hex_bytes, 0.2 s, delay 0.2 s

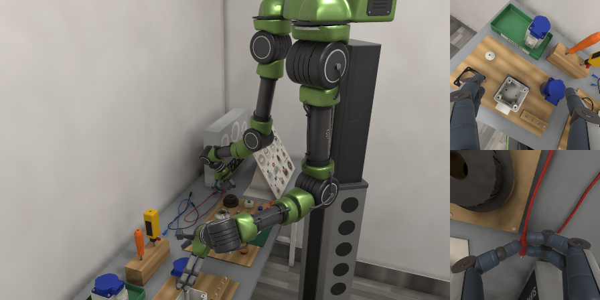R -25 900 1614, -2 99 12, -100 -2 2, 5, tips 0 -14 128, 12 10 130, -12 7 130. L -133 710 838, -53 84 13, -7 -19 98, 126, tips 0 75 145, 12 -74 147, -12 -74 147. Base. Camera 921, -1 38 93, 100 2 0

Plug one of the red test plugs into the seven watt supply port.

7FB8037F2800800800FFF800800800800800800800800800800800800800800800000800800800800800800800800800800800800
